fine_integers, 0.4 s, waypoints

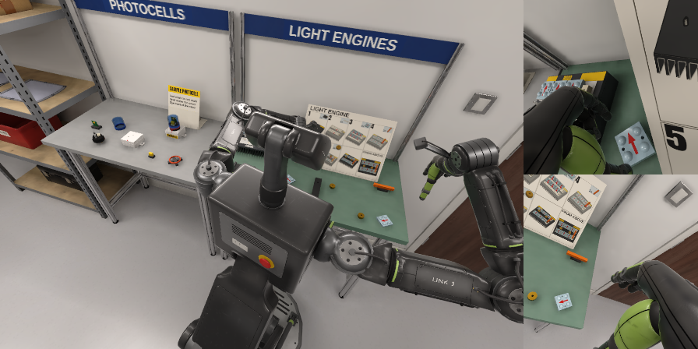R 374 -340 347, 0 1 -100, 100 0 0, 96, tips 15 -12 123, 21 106 124, 4 106 125, -13 107 122, -28 104 102. L 629 248 55, -1 -1 -100, -51 -86 1, 41, tips 15 -9 125, 15 -86 125, 6 -44 74, -10 -40 66, -21 -40 59. Base. Camera -341 -174 870, 62 35 -70, 54 -84 5
37438,-33960,34675,-22178,-22159,-112,9600,1496,-1205,12306,2111,10565,12424,396,10633,12532,-1254,10668,12163,-2814,10436,10223,62910,24755,5453,30159,-8354,-131,4117,1485,-862,12465,1548,-8580,12534,616,-4378,7444,-972,-4033,6623,-2103,-3952,5936,0,0,0

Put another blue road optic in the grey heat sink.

37424,-33953,34681,-22184,-22165,-122,9600,1492,-1200,12307,2112,10562,12425,393,10631,12533,-1256,10666,12164,-2815,10434,10224,62839,24577,1148,30391,-8274,-65,4182,1493,-815,12466,1539,-8628,12534,617,-4379,7455,-976,-3975,6553,-2082,-3951,5944,-17,-11,-1
